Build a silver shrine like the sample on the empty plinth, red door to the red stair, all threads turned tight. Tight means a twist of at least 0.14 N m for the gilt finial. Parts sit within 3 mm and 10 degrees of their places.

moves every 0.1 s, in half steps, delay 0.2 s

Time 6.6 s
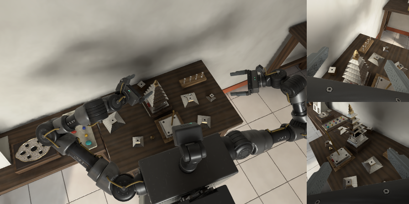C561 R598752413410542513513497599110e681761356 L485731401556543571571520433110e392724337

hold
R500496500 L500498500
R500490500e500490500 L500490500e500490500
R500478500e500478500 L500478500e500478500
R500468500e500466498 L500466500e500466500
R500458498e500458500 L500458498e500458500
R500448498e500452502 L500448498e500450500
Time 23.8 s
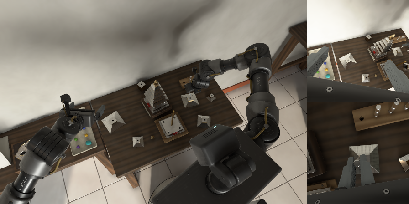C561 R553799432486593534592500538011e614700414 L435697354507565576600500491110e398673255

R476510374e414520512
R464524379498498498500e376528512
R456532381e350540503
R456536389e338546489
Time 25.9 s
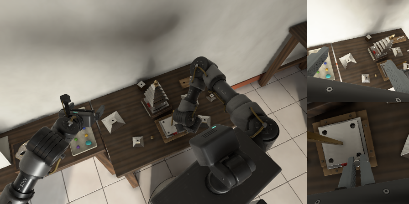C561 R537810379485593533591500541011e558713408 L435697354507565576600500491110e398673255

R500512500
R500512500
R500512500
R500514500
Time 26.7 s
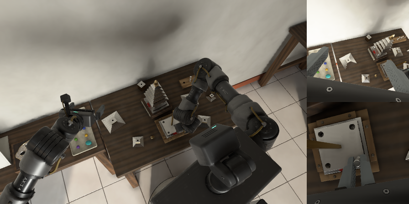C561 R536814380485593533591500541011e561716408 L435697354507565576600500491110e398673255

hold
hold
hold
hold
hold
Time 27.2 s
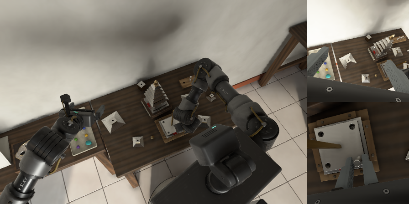C561 R536814380485593533591500541025e561716408 L435697354507565576600500491110e398673255

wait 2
R502490496500500500512
R504476490
R508456484
R512444484e442444489
R522434504e464422499
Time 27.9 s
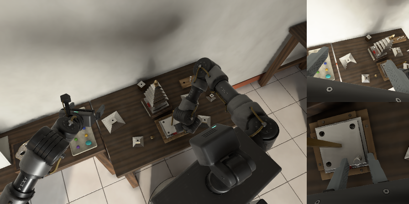C561 R537811379485593533591500541038e558713408 L435697354507565576600500491110e398673255

R533430531e518416518
R547426555500502500500
R557422571500502500500
R560424583500502500500
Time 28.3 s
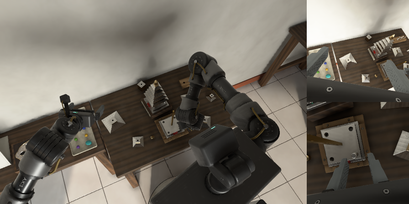C561 R542798381485593533591500541038e560698411 L434697353507565576600500491110e398673255

R556434591
R546456605500502500500
R536484615e686504486
R524516620e638530481
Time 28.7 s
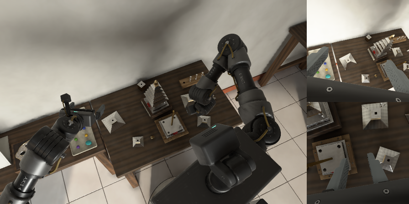C561 R553784399485593533592500540038e599686417 L435697354507565576600500491110e398673255

R514538622500502500500
R508550620
R504554620
R504554618502500500500
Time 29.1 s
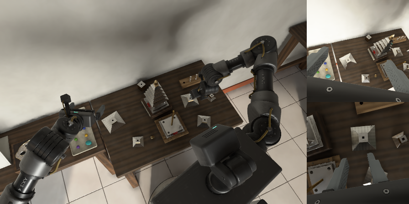C561 R557787422486593533592500538038e619691414 L435697354507565576600500491110e398673255

R504554616
R504552610e466524507
R502550602502502500500
R500542586
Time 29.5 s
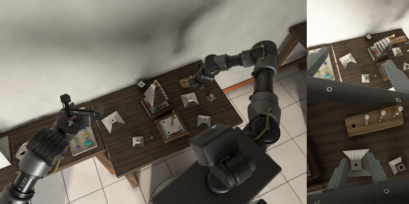C561 R558797443486593533593500538038e619696414 L435697354507565576600500491110e398673255

R499534568
R499524546
R497516530
R500508514
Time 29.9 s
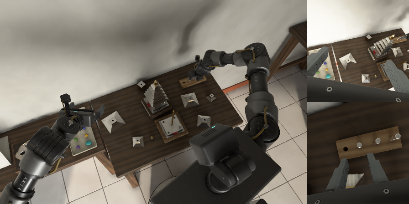C561 R559806463487593534593500537038e610702415 L435697354507565576600500491110e398673255

hold
hold
hold
R500500500
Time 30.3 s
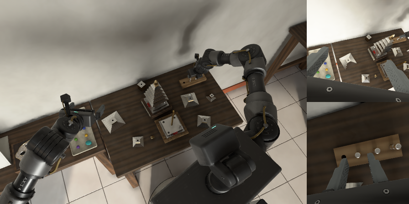C561 R559807466486593534593500537038e609703415 L435697354507565576600500491110e398673255

R498506504500500500488
R496514508
R494524510
R494530510
R494532506
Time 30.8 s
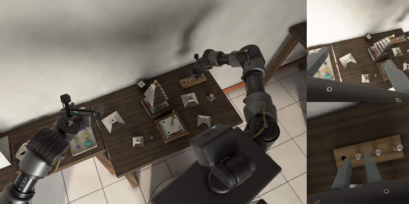C561 R559810467487593534593500537026e606705415 L435697354507565576600500491110e398673255

R500532502
R500528500
R500526500
R500520500
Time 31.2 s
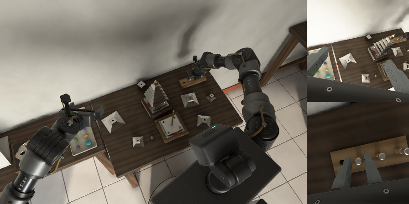C561 R558816468487593534593500537026e604708415 L435697354507565576600500491110e398673255

hold
hold
hold
hold
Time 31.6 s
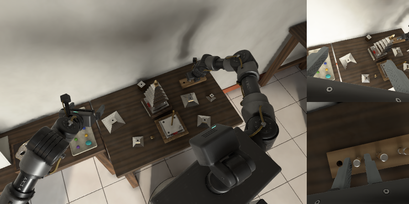C561 R558819468487593534593500537026e602711415 L435697354507565576600500491110e398673255

R500498500500500500475
hold
R500500500
hold
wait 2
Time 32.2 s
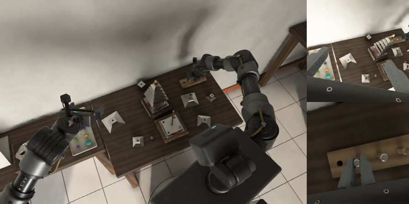C561 R558819468487593534593500537011e602711415 L435697354507565576600500491110e398673255

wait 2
R500490500
R500478498
R498460498500498500500
R496452492500496500500
R489450474500486500500
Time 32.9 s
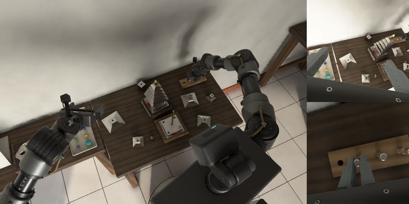C561 R558816468487593534593500537011e604708415 L435697354507565576600500491110e398673255

R483456450500476500500
R473466425500466500500e532464499
R466474407498458500500e532472497
R458484391498452500500e530492495
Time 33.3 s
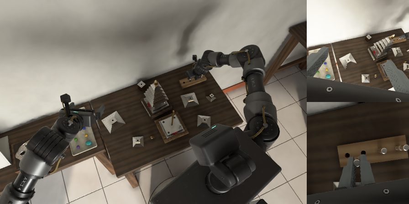C561 R556807461483593533588500548011e610701415 L435697354507565576600500491110e398673255

R458494383498450500500
R456500379500450500500
R456500381500450502500
R456502377498448500500
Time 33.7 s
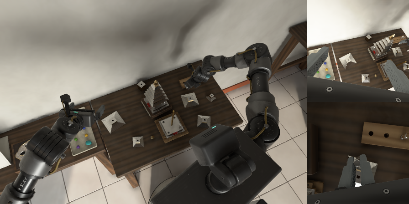C561 R549804442475593526571500570011e614700414 L435697354507565576600500491110e398673255

R458502381498448500500
R460506387498452500500
R466510399500458500500e468512505
R472514415500464500500e466512505
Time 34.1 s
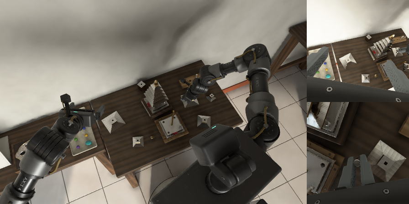C561 R540804418467593516542500591011e613702415 L435697354507565576600500491110e398673255

R479514432500470500500e470512503
R485512452498478500500
R489510468498486500500
R494506484
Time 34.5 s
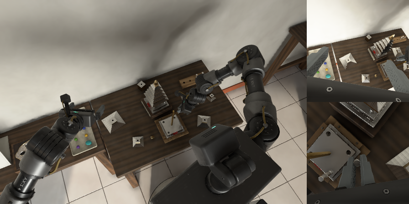C561 R534807399464593506515500599011e605705415 L435697354507565576600500491110e398673255

R498502494500498502500
hold
hold
hold
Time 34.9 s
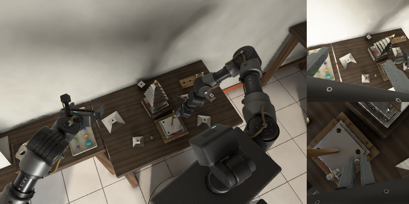C561 R533808396463593504511500599011e605706415 L435697354507565576600500491110e398673255

R492504500
R484508502
R480512502500500498500
R482512502
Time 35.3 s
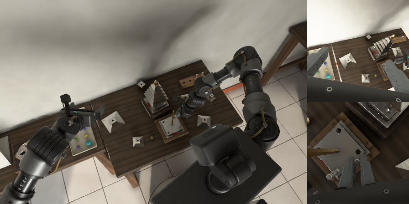C561 R532808396463593504511500599011e603707415 L435697354507565576600500491110e398673255

R488514500
R494514500
R500514500
R500512500
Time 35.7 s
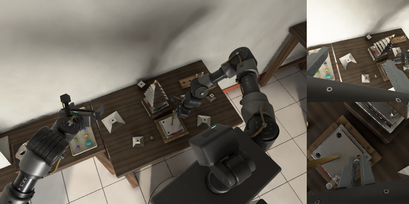C561 R529811397464593504511500599011e600708416 L435697354507565576600500491110e398673255

R500512500
R500512500
hold
hold
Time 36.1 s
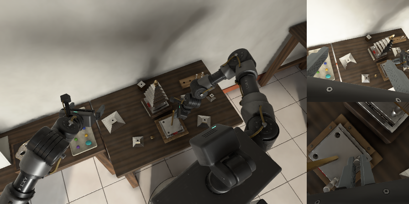C561 R529813397464593504511500599011e599710415 L435697354507565576600500491110e398673255

hold
R500502500500500500515
hold
hold
hold
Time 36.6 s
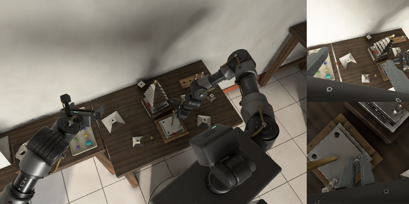C561 R529814397464593504511500599013e599711415 L435697354507565576600500491110e398673255

hold
hold
R504488498500500500512
R510474498
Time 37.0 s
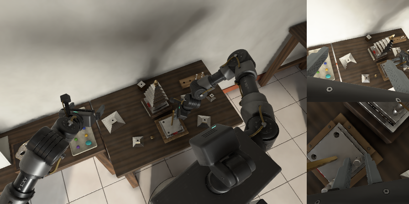C561 R529815397464593504511500599026e599711415 L435697354507565576600500491110e398673255

R518454500
R526442507500502500500
R531438527500512500500e542452501
R537442553500524500500e548448499
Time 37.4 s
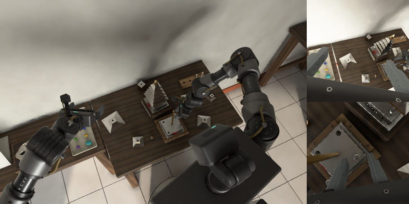C561 R531808397464593504511500599038e602707415 L435697354507565576600500491110e398673255

R542444583500534500500
R550448603500542500500
R556464615500548500500
R560484619500550500500
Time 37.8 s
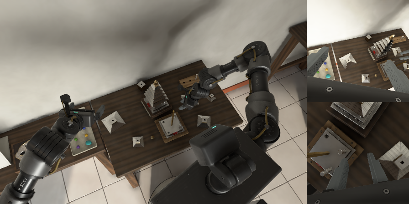C561 R540795411465593512532500595038e615696414 L435697354507565576600500491110e398673255

R560510621500550500500
R558528619500550500500e510506496
R558538619500550498500
R558538617502550498500
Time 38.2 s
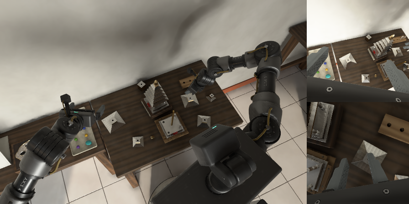C561 R550795433470593521559501581038e622695412 L435697354507565576600500491110e398673255

R556538611502548500500
R554536601502544500500
R546530589502538500500
R535524571502530500500
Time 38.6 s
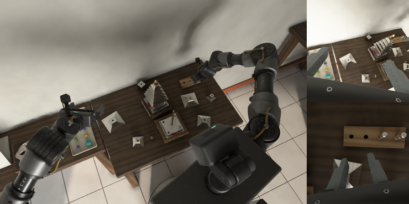C561 R563803458480593531585500553038e620700413 L435697354507565576600500491110e398673255

R525518551502522500500
R515512532500514500500
R508504516500508500500
hold
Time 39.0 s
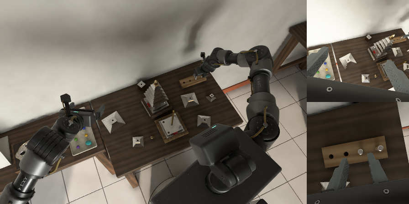C561 R569807469485593534592500539038e616703413 L435697354507565576600500491110e398673255

hold
R498508504502500498488
R494520510
R494528512
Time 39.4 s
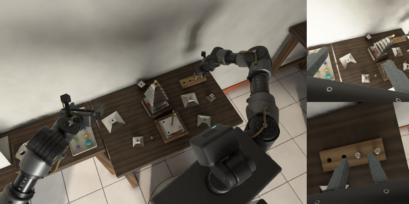C561 R569808470486593534593500537038e615704414 L435697354507565576600500491110e398673255

R496530508
R498532504
R500530502
R502528500
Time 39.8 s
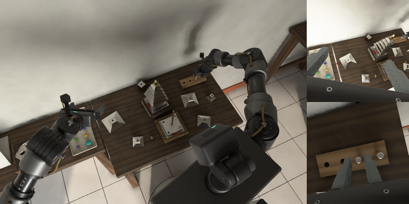C561 R568814472487593534593500537026e611708414 L435697354507565576600500491110e398673255

R500524498
R500516498
hold
hold
